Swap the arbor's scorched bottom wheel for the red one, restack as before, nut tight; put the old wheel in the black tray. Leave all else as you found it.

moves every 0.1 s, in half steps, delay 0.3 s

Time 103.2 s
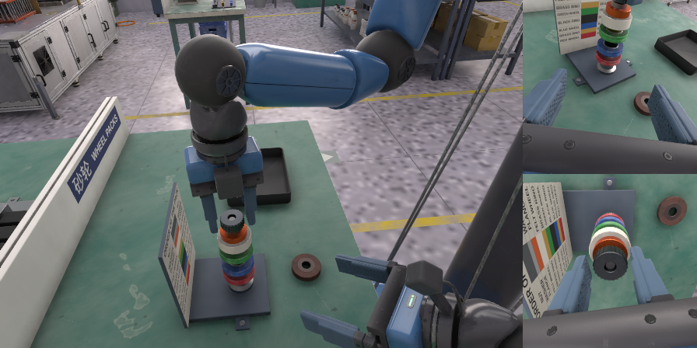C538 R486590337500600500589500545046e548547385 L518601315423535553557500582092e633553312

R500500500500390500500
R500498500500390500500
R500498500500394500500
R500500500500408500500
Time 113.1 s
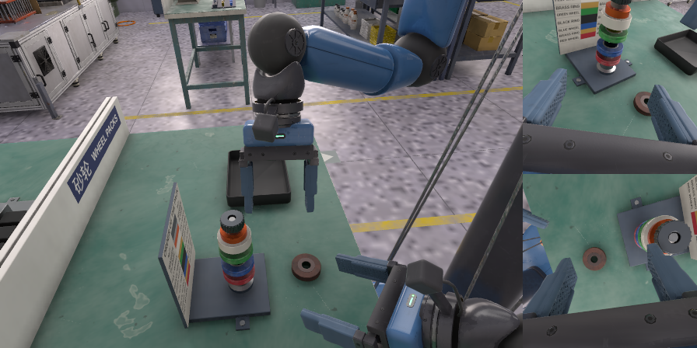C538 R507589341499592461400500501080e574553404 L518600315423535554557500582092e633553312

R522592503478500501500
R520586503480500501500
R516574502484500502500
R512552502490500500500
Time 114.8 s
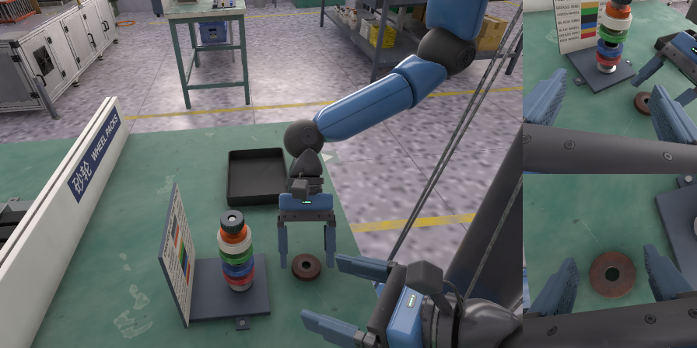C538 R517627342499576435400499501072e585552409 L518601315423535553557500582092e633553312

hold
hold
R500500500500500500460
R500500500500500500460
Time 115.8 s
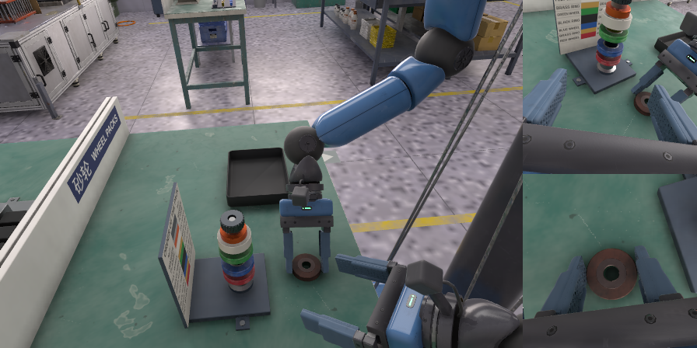C538 R517629342499576436400499501055e585552408 L518601315423535553557500582092e633553312

hold
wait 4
R500488500
R500472500
R502450500
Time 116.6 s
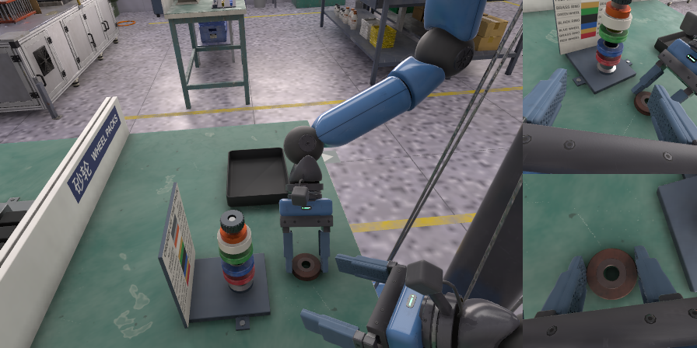C538 R516629343499576436400499501055e585552408 L518601315423535553557500582092e633553312

R499430504
R495428519
R488436537
R479458561
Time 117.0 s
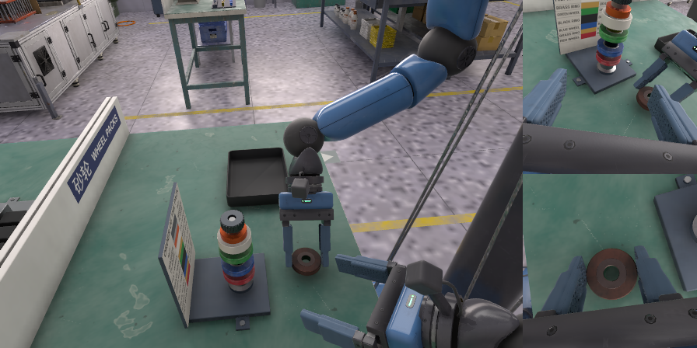C538 R517621343499577436400499501055e588552410 L518601315423535554557500582092e633553312

R470480580
R466494590
R466502594
R467504596
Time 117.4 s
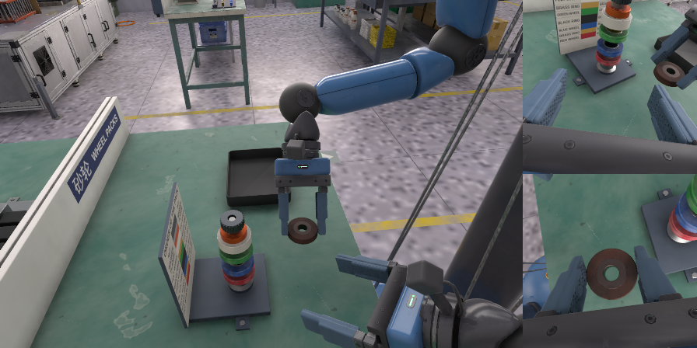C538 R513610353499576435400499501055e590552407 L518600315423535554557500582092e633553312

R467502596
R468502594
R468502594
R465502596
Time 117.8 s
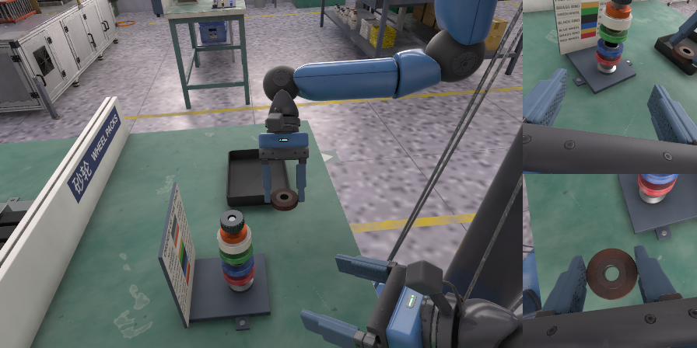C538 R506609374499576435400499501055e584553402 L518601315423535554557500582092e633553312

R466502594
R468502588
R474502577
R482500554
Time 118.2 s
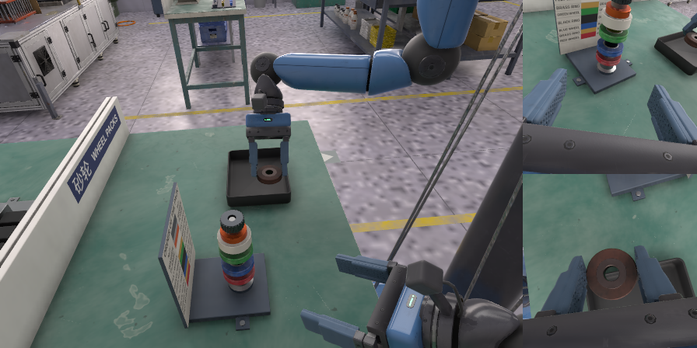C538 R498609394499576435400499501055e571553405 L518601315423535554557500582092e633553312

R489500533
R496500516
hold
hold
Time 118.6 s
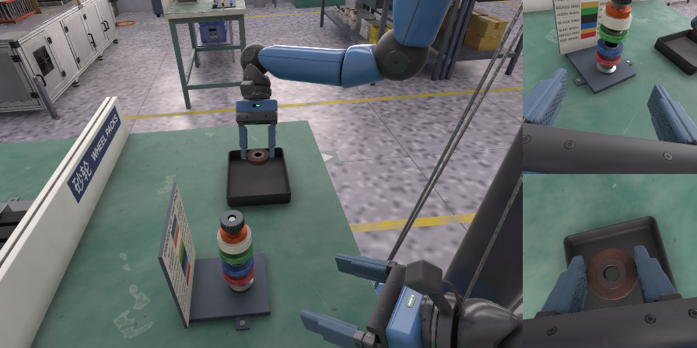C538 R493610408499576435400500501055e563552409 L518601315423535553557500582092e633553312

hold
hold
R500508500
R500520500
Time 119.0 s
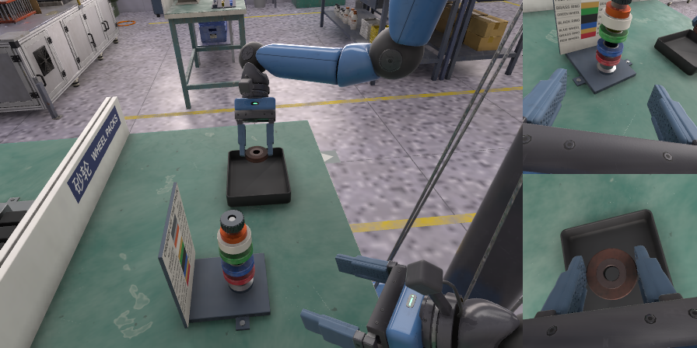C538 R493610410499577436400499501055e563552410 L518601315423535554557500582092e633553312

R500540500
R500556500
R500560500
R500554502
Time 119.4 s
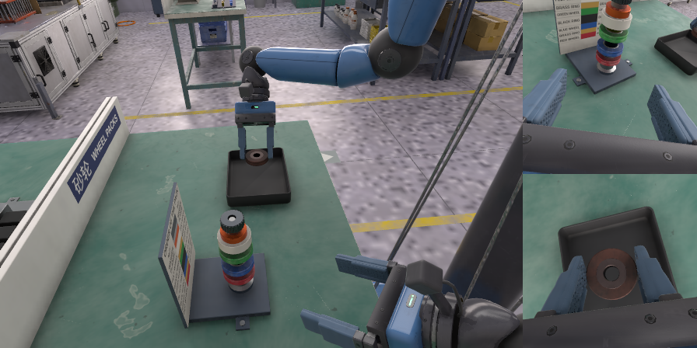C538 R493615410499576435400500501055e562552410 L518600315423535553557500582092e633553312

R500538502
R500522502
R500512500
R502506498500500500520
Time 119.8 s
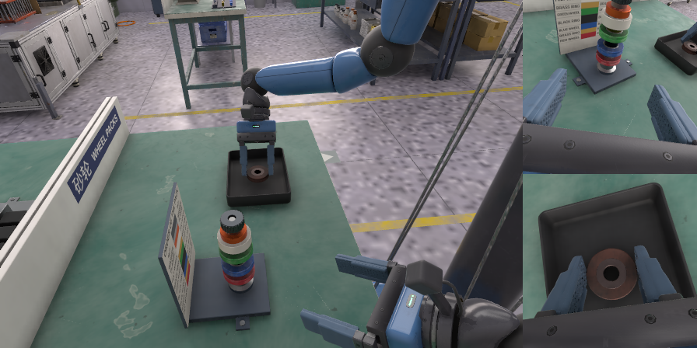C538 R493626410499576435400500501055e558552412 L518601315423535553557500582092e633553312

hold
R500500500
hold
hold
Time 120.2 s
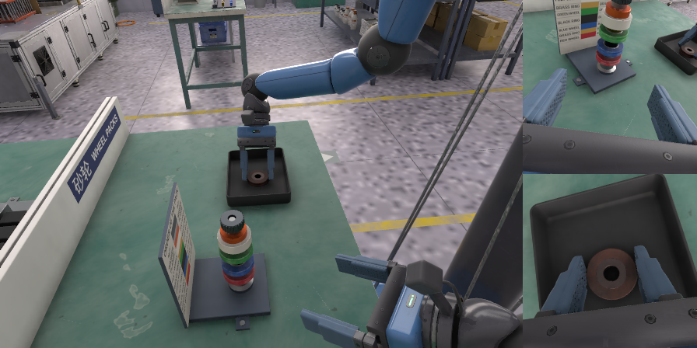C538 R493628410499576435400499501060e558551412 L518601315423535553557500582092e633553312

hold
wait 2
R500490500
R500478500
R502458500
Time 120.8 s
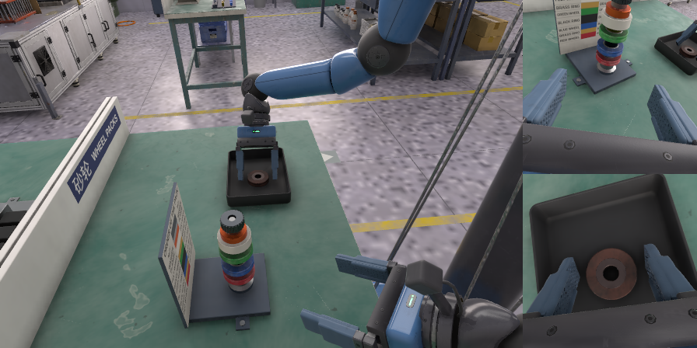C538 R493628410499576435400500501075e558551412 L518601315423535553557500582092e633553312

R501438504500500500509
R499426518
R501422531500500500517
R501428536
